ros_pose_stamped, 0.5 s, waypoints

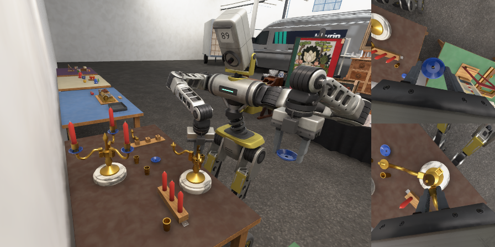R 374 85 966, -16 -21 -96, -79 61 0, 17. L 379 451 1134, 0 0 -100, 0 100 0, 55. Base. Camera 917 641 1418, -59 -71 -38, -78 63 4
right_pose: {position: {x: 0.3738, y: 0.0849, z: 0.9658}, orientation: {x: 0.438, y: -0.889, z: 0.061, w: 0.121}}
right_gripper: {position: 0.0175}
left_pose: {position: {x: 0.3794, y: 0.4507, z: 1.1342}, orientation: {x: 0.001, y: -1.000, z: -0.001, w: 0.000}}
left_gripper: {position: 0.0550}
base: {forward: 0.0000, left: 0.0000, turn_left: 0.000}

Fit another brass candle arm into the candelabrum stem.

right_pose: {position: {x: 0.3728, y: 0.0846, z: 0.9540}, orientation: {x: 0.442, y: -0.887, z: 0.058, w: 0.119}}
right_gripper: {position: 0.0005}
left_pose: {position: {x: 0.3792, y: 0.4506, z: 1.1344}, orientation: {x: 0.001, y: -1.000, z: 0.000, w: 0.000}}
left_gripper: {position: 0.0492}
base: {forward: 0.0000, left: -0.0001, turn_left: 0.000}
